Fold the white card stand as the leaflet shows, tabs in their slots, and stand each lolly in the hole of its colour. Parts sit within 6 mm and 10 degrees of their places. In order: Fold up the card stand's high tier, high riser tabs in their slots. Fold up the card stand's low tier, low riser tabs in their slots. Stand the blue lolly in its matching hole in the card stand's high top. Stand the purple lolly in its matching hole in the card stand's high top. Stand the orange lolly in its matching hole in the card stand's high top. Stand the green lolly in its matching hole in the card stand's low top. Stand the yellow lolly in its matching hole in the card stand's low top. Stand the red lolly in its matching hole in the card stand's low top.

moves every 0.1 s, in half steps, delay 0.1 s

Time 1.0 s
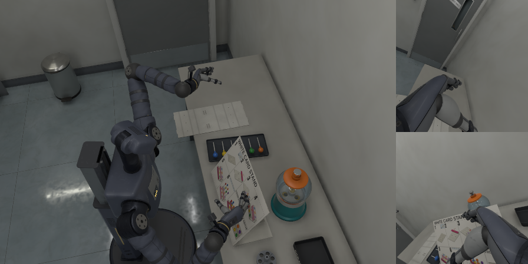C551 R514855437487533593598487518096t515488623i521606624m504606625r487607622l472604602e459913372 L503818584591533525530489405096t515512623i521394624m504394625r487393622l472396602e404815592

hold
R500496500 L500496500
R500488500e500488500 L500488500e500488500
R500478500e499478501 L500478500e500476500
R499468499e497468500 L499468499e500466500
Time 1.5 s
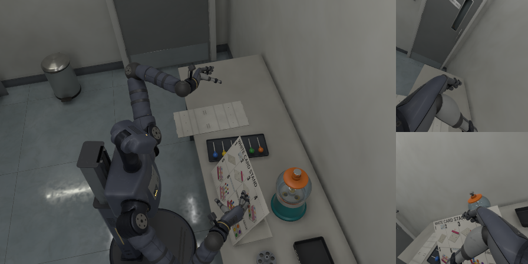C551 R514854437487533593598487518096t515488623i521606624m504606625r487607622l472604602e460912372 L503817584591533525530489405096t515512623i521394624m504394625r487393622l472396602e404814592

R497460500e501460499 L499458499e500460500
R500450500e507452499 L500450500e499456499
R500450500e507454499 L500452500e499456499
R500458500e501458499 L500458500e500460500
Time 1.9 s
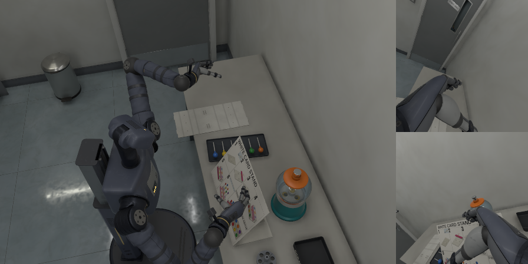C551 R514843436487533593598487518096t515488623i521606624m504606625r487607622l472604602e460904372 L503807584591533525530489405096t515512623i521394624m504394625r487393622l472396602e404805592

R500460500e500460500 L500460500e500462500
R500460500e500460500 L500460500e500460500
R500462500e499462501 L500462500e500460500
R500462500e499462501 L500460500e500460500
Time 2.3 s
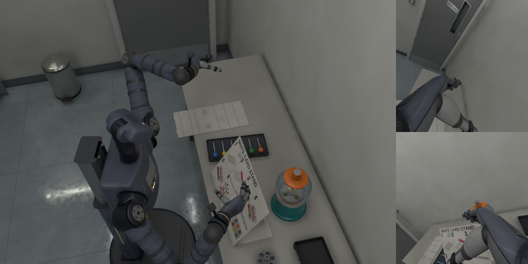C551 R514834437487533593598487518096t515488623i521606624m504606625r487607622l472604602e461894372 L503798584591533525530489405096t515512623i521394624m504394625r487393622l472396602e404796592

R500458500e500460500 L500458500e500460500
R500460500e500460500 L500460500e500460500
R500460500e500460500 L500462500e500462500
R500460500e500460500 L499460499e500462500
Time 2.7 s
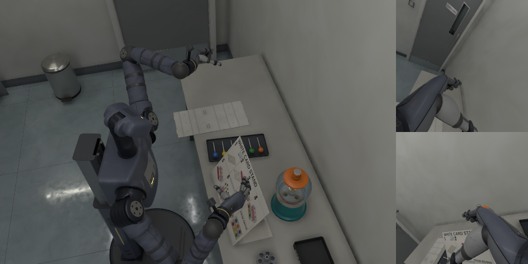C551 R514826437487533593598487518096t515488623i521606624m504606625r487607622l472604602e461886372 L503789584591533525530489405096t515512623i521394624m504394625r487393622l472396602e404787592

R500460500e500460500 L499460499e500460500
R499462499e497462500 L500462500e500460500
R499460499e497460500 L500460500e500460500
R500458500e500458500 L500458500e500460500
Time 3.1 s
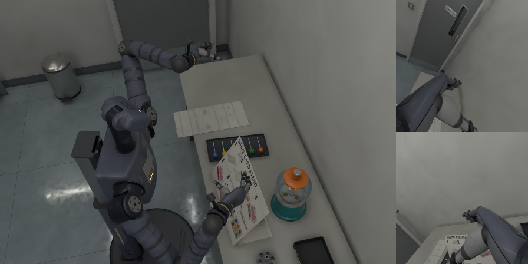C551 R514817436487533593598487518096t515488623i521606624m504606625r487607622l472604602e461877372 L503780584591533525530489405096t515512623i521394624m504394625r487393622l472396602e404778592

R500460500e500460500 L500460500e500460500
R500462500e499462501 L500462500e500462500
R500466500e496466501 L500466500e500464503
R500476500e491472503 L500476500e501468504
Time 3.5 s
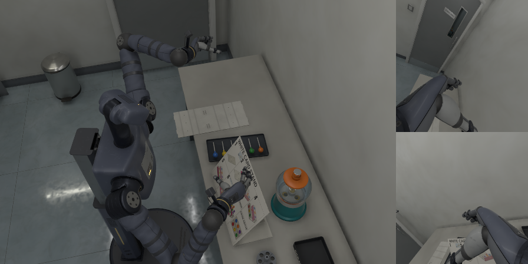C551 R514809436487533593598487518096t515488623i521606624m504606625r487607622l472604602e461868372 L503772584591533525530489405096t515512623i521394624m504394625r487393622l472396602e404769592

R500488500e493484501 L500488500e500482503
hold
L500498500
R500498500
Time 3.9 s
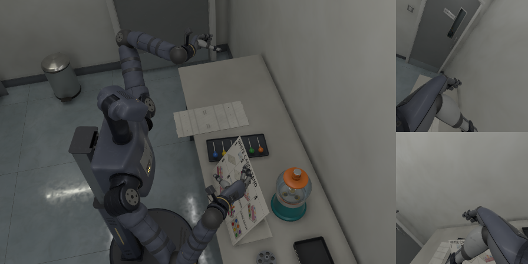C551 R514806437487533593598487518096t515488623i521606624m504606625r487607622l472604602e459864372 L503769584591533525530489405096t515512623i521394624m504394625r487393622l472396602e405765592

hold
hold
B500500498
B500500493
B500500485
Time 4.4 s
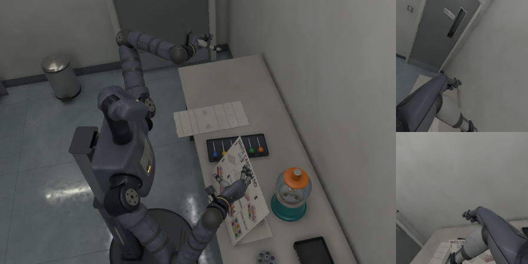C551 R514806436487533593598487518096t515488623i521606624m504606625r487607622l472604602e459864372 L504769583591533525530489405096t515512623i521394624m504394625r487393622l472396602e405765592

B500500477
B500500470
R500500497 B500500463
L500500497 B500500456
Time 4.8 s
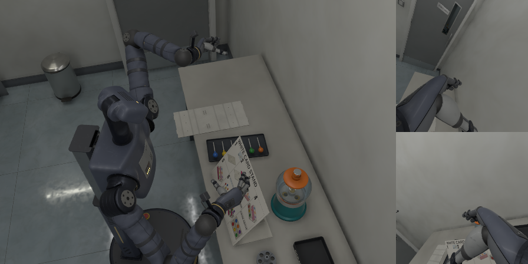C551 R511806428494533594599487510096t515488623i521606624m504606625r487607622l472604602e453864368 L512769575593533518523489403096t515512623i521394624m504394625r487393622l472396602e413765591

R499500499 L501500499 B500500449
B500500443
L500498497 B500500438
R499498497 L499498497 B500500434
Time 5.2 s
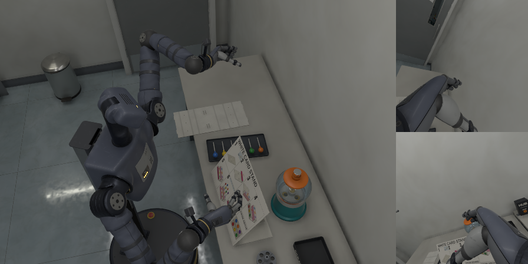C551 R503806410510533594599487494096t515488623i521606624m504606625r487607622l472604602e437864361 L529769555594533502507489401096t515512623i521394624m504394625r487393622l472396602e432765588

B500500429
R498500499 B500500425
B500500422
L499500497 B500500420
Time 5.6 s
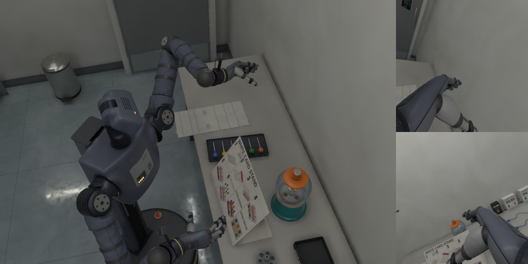C551 R488806388530533589595487473096t515488623i521606624m504606625r487607622l472604602e414864356 L545769525593533482485489402096t515512623i521394624m504394625r487393622l472396602e457765578

B500500419
B500500418
B500500417
B500500418
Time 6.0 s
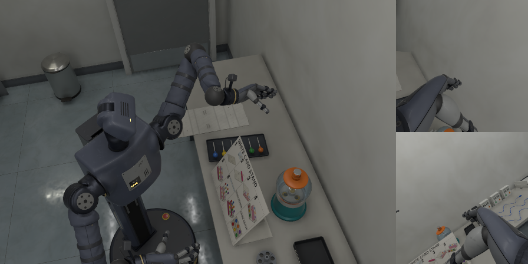C551 R466806369551533579586487450096t515488623i521606624m504606625r487607622l472604602e386864355 L555769487585533459461489409096t515512623i521394624m504394625r487393622l472396602e482765560

B500500419
B500500421
B500500424
B500500428
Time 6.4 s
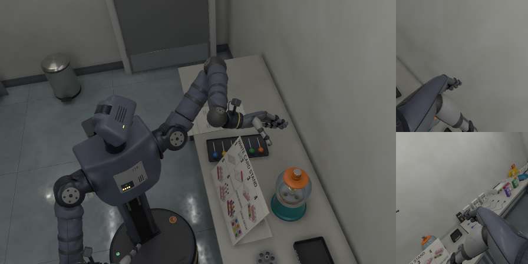C551 R440806356569533564571487430096t515488623i521606624m504606625r487607622l472604602e359864362 L555769448573533440440489421096t515512623i521394624m504394625r487393622l472396602e503765537

B500500432
L500500502 B500500436
B500500442
B500500448
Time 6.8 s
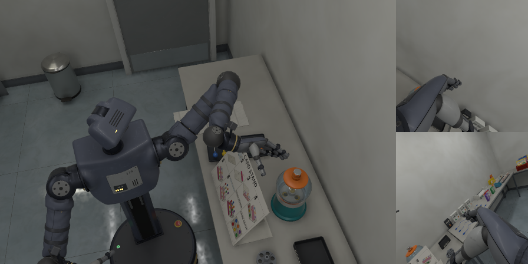C551 R416806350581533549555487417096t515488623i521606624m504606625r487607622l472604602e338864373 L548769417559533426425489435096t515512623i521394624m504394625r487393622l472396602e516765514

L501500502 B500500454
B500500460
R503498501 B500500467
L501498502 B500500475
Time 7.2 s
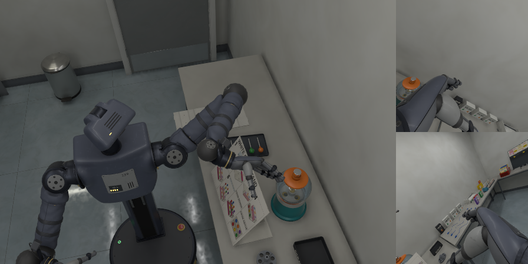C551 R400806349587533537543487411096t515488623i521606624m504606625r487607622l472604602e325864383 L540769397548533419417489446096t515512623i521394624m504394625r487393622l472396602e521765497

B500500483
R503500501 L502500503 B500500490
B499500497
B494500500
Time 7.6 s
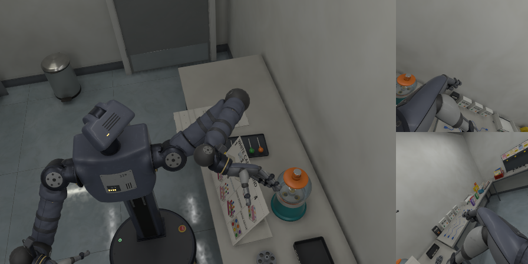C551 R395806349588533533539487409096t515488623i521606624m504606625r487607622l472604602e320864387 L536769391544533417414489450096t515512623i521394624m504394625r487393622l472396602e523765490

B485500501
B476500500
B468500500
B460500500
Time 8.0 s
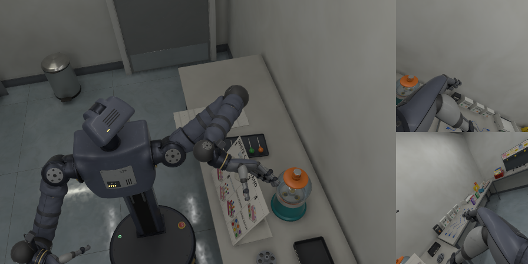C551 R394806356588533534539488409096t515488623i521606624m504606625r487607622l472604602e319864393 L535769398544534417414489450096t515512623i521394624m504394625r487393622l472396602e522765496

B453500500
B447500499
B442500499
B438500499
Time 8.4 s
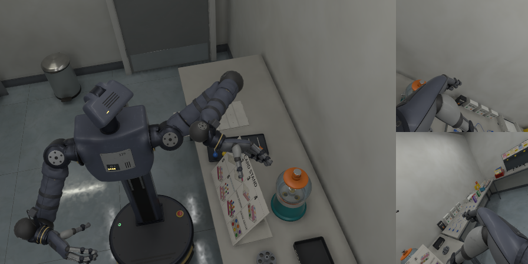C551 R390806377588533533539488409096t515488623i521606624m504606625r487607622l472604602e316864413 L532769419544533417414489450096t515512623i521394624m504394625r487393622l472396602e518765515

B434500499
B432500499
B431500500
B431500500
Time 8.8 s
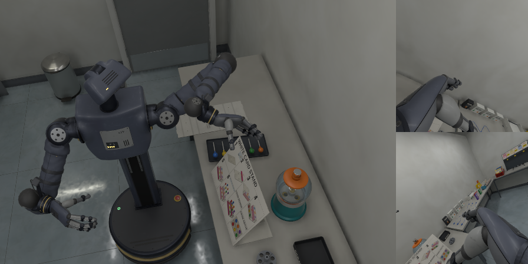C551 R386806403588533533539487409096t515488623i521606624m504606625r487607622l472604602e311864442 L527769445544533417414489450096t515512623i521394624m504394625r487393622l472396602e514765543

B432500499
B434500499
B437500499
B442500500
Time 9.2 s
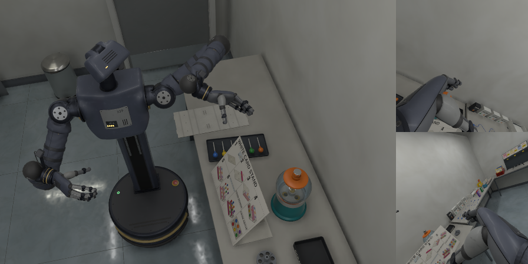C551 R381806433588533533539487409096t515488623i521606624m504606625r487607622l472604602e306864471 L522769475544533417414489450096t515512623i521394624m504394625r487393622l472396602e509765573

B448500500
B454500500
B460500499
R500502496 B468500499
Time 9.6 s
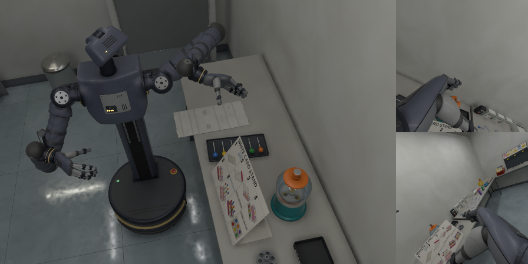C551 R377806456588533533539487409096t515488623i521606624m504606625r487607622l472604602e302864495 L518769498544533417414489450096t515512623i521394624m504394625r487393622l472396602e505765596

B477500500
B485500500
hold
B499500503
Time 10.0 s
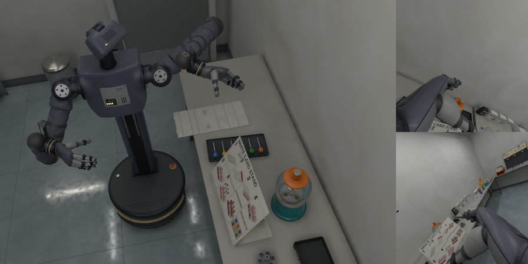C551 R375806467589533533538487409096t515488623i521606624m504606625r487607622l472604602e300864506 L516769509544533416414489450096t515512623i521394624m504394625r487393622l472396602e503765607

B501500510
B500500519
B500500527
R503498505 L502498508 B500500533
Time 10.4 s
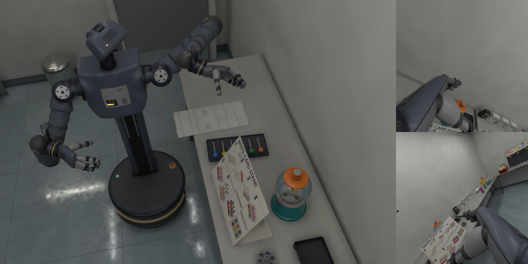C551 R378806466588533535541488410096t515488623i521606624m504606625r487607622l472604602e302864504 L518769511546533418415489448096t515512623i521394624m504394625r487393622l472396602e503765610

B500500540
B500500546
B500500552
L501500502 B500500558
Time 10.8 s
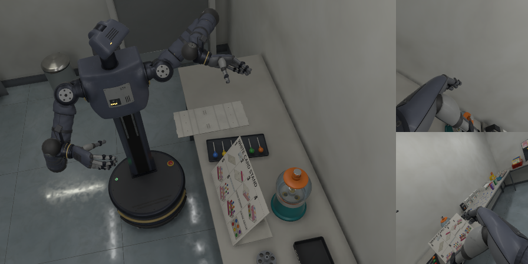C551 R395806467582533547553487416096t515488623i521606624m504606625r487607622l472604602e313864495 L527769532557533425423489437096t515512623i521394624m504394625r487393622l472396602e499765625

R501498502 B500500564
B500500568
B500500572
B500500575
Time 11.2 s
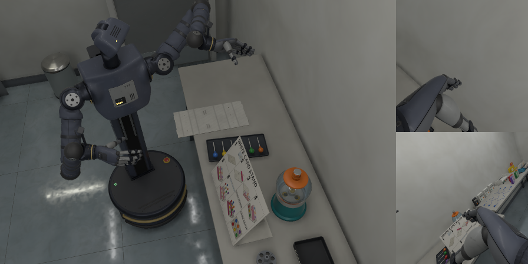C551 R418806473571533562569487428096t515488623i521606624m504606625r487607622l472604602e331864484 L535769563571533438437489423096t515512623i521394624m504394625r487393622l472396602e489766647

R500500500 L498500500 B500500578
L498500502 B500500580
B500500582
B500500583
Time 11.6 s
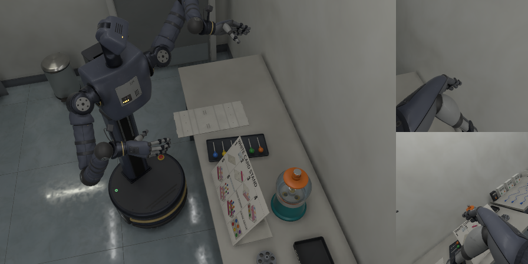C551 R444806485554533577584487447096t515488623i521606624m504606625r487607622l472604602e356864475 L536769600584533456458489410096t515512623i521394624m504394625r487393622l472396602e471766671

B500500583
B500500582
B500500581
B500500578
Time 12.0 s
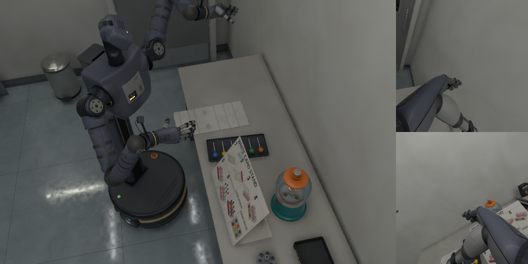C551 R467806504533533588594487470096t515488623i521606624m504606625r487607622l472604602e385864473 L527769639592533479482489402096t515512623i521394624m504394625r487393622l472396602e447766691

B500500575
B500500572
B500500568
B500500563
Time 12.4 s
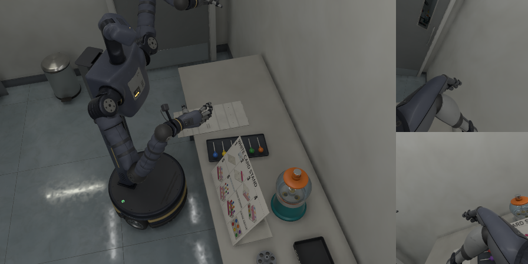C551 R481806523514533593599487489096t515488623i521606624m504606625r487607622l472604602e411864477 L513769667594533498502489401096t515512623i521394624m504394625r487393622l472396602e420766704

B500500558
B500500552
L501500498 B500500546
B500500539
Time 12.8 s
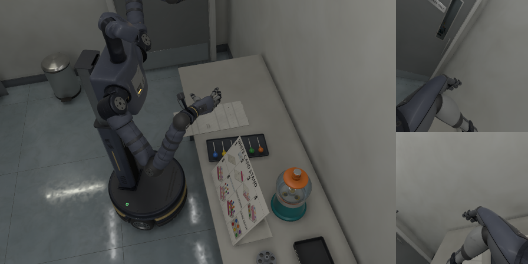C551 R491806545496533594599487509096t515488623i521606624m504606625r487607622l472604602e429864484 L494769692593533516521489403096t515512623i521394624m504394625r487393622l472396602e398766709

R500500497 B500500532
L500498497 B500500525
B500500517
R499500496 L503500497 B500500510
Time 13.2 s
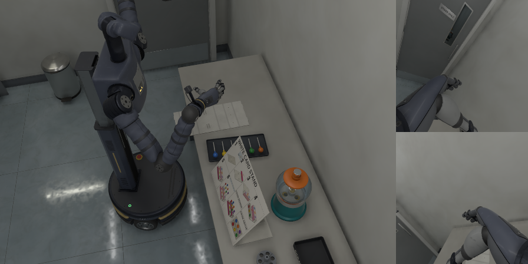C551 R494806555487533593598487518096t515488623i521606624m504606625r487607622l472604602e440864490 L484769702591533525530489405096t515512623i521394624m504394625r487393622l472396602e385766710

hold
hold
R500500500 L499498499
hold
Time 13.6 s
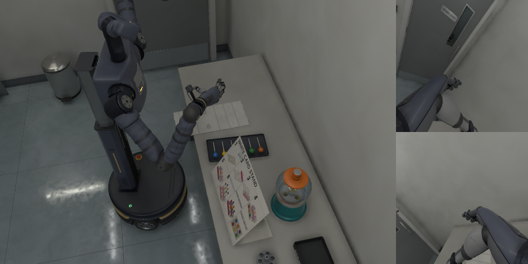C551 R495806556486533593597487519096t515488623i521606624m504606625r487607622l472604602e441864490 L483769703591533526531489406096t515512623i521394624m504394625r487393622l472396602e384765710

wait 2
E495502
E474509
E443520
E411531
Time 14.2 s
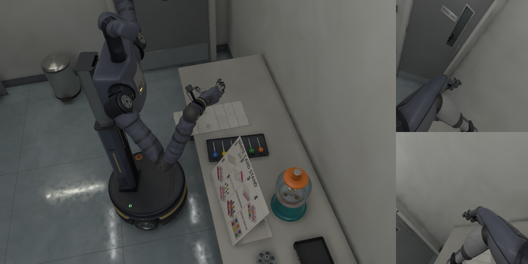C551 R495806556486533593597487519096t515488623i521606624m504606625r487607622l472604602e441864490 L483769703591533526531489406096t515512623i521394624m504394625r487393622l472396602e384765710

E388539
E382542
E394537
E423527
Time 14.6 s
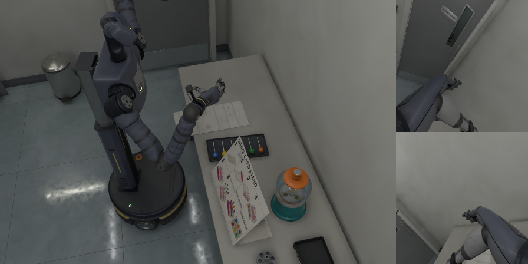C551 R495806556486533593597487519096t515488623i521606624m504606625r487607622l472604602e441864490 L483769703591533526531489406096t515512623i521394624m504394625r487393622l472396602e384765710

hold
hold
hold
hold
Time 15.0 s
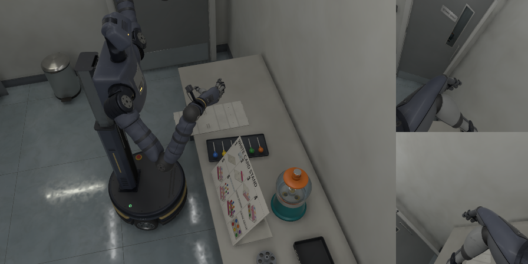C551 R495806556486533593597487519096t515488623i521606624m504606625r487607622l472604602e441864490 L483769703591533526531489406096t515512623i521394624m504394625r487393622l472396602e384765710

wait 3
Rt504502501i500502499
Rt531521502i501510496m500507499r500502499
Rt555551491i503526485m500518496r499512496l498504498
Rt555579471i505533477m500532489r497520491l494509493
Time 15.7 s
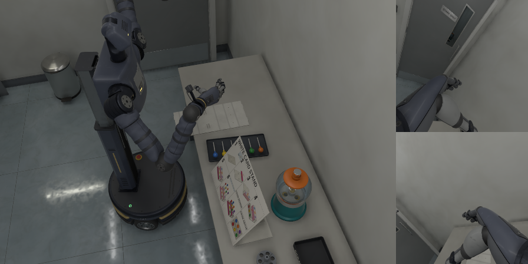C551 R495806556486533593597487519096t523492625i521607624m504608625r487607621l472604602e441864490 L483769703591533526531489406096t515512623i521394624m504394625r487393622l472396602e384765710

Rt521589454i505528477m500537480r496532480l490515487
Rt490569460m501524485r496525482l490516485
Rm501511491l493511488
Rt486516489m500506494r499506493
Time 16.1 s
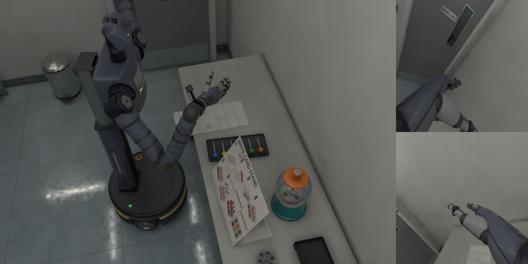C551 R495806556486533593597487519041t573587585i526639603m504647608r484638604l463616593e441864490 L483769703591533526531489406096t515512623i521394624m504394625r487393622l472396602e384765710

Rt491507496m500505495l499502497
Rt495503499 L500500500
Rr500501499 L502506498498502502500
Rt499500500 L508516499492504503500
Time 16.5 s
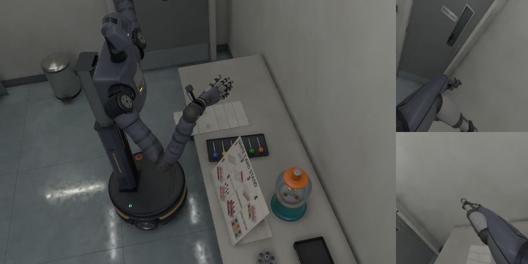C551 R495806556486533593597487519028t557604574i527640601m504653602r483644598l460623585e441864490 L483769703591533526531489406096t515512623i521394624m504394625r487393622l472396602e384765710

L514526497485506504500
L519538494481508506500e511514511
L523548488475512509500e513518511
L528558483467514511500e518526516
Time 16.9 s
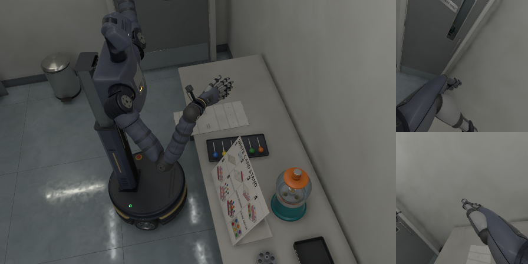C551 R495806556486533593597487519028t556604574i527640601m504653602r482645597l460623585e441864490 L485775702590538519528481406096t515512623i521394624m504394625r487393622l472396602e385768712

Ri500503496 L533566477463516512500e524534521
L536574468457518511500e528538521
L537578458448520513500e530546523
L536580445442522514500e532552523
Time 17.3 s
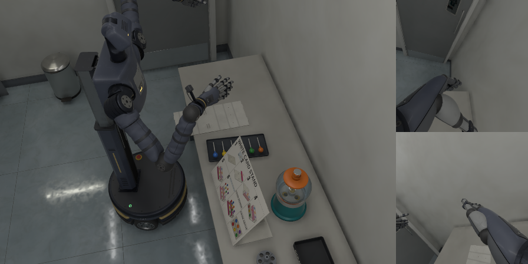C551 R495806556486533593597487519028t556603574i526640601m504653602r482645597l460623585e441864490 L492789695588548495519456412096t515512623i521394624m504394625r487393622l472396602e391775716

L533578433438524512500e534560522
L532572421432524511500e538566520
L533562413424522512500e542570517
L532552407418520513500e543574513
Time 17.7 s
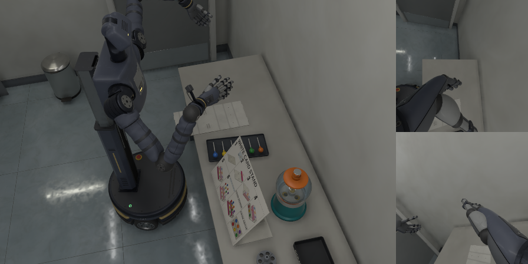C551 R495806556486533593597487519029t556603574i526640601m504653602r482645597l460623585e441864490 L500806679579544458512421439096t515512623i521394624m504394625r487393622l472396602e398787721

L532538403414518513500e548580507
L534524403410514513500
L536512409406510516500
L541502418401504520500e547594489
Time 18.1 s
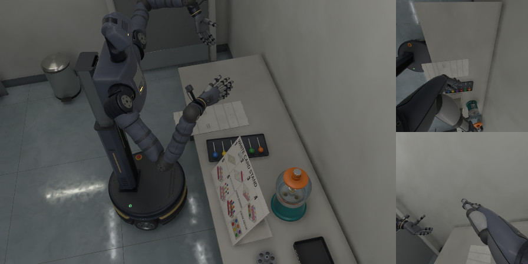C551 R495806556486533593597487519029t556603574i526640601m504653602r482645597l460623585e441864490 L507814657569513429516401498096t515512623i521394624m504394625r487393622l472396602e409805722

L550496431399500522500e546592481
L558494446399494526500e547596471
L569504459400490534500e548600461
L578520470401486542500e545600452
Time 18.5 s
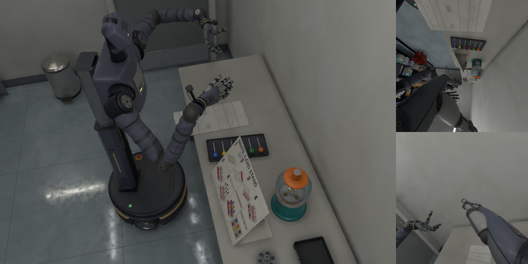C551 R495806556486533593597487519029t556603574i526640601m504653602r482645597l460623585e441864490 L517812642571471436531431565096t515512623i521394624m504394625r487393622l472396602e420826718

L583542477404482550500e540600442
L587568477409482559500e537598434
L586598469415484565500e534594425
L579626452420484574500e529590417
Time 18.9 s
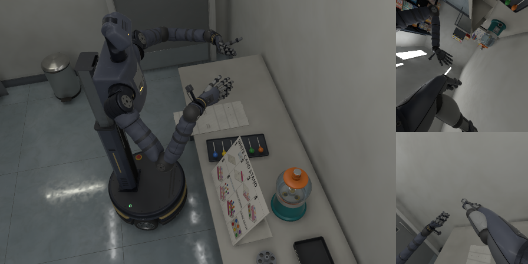C551 R495806556486533593597487519029t556603574i526640601m504653602r482645597l460623585e441864490 L534818638587464467534495594096t515512623i521394624m504394625r487393622l472396602e429847706

L568650431425488581500e524584408
L552670407432492587500e523576400
L536682385440494596500e523564396
L521680380451496601500
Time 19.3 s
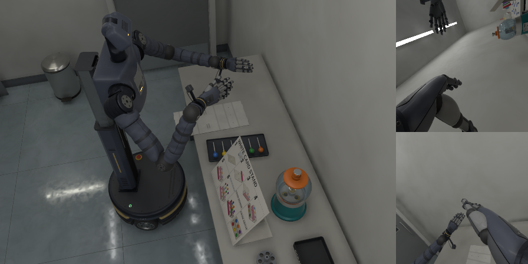C551 R495806556486533593597487519029t556603574i526640601m504653602r482645597l460623585e441864490 L552854624598514487500567574096t515512623i521394624m504394625r487393622l472396602e435865686

L511658397464498597500
L509624433477494588500e535510433
L509594469488490577500
L510572499495486570500
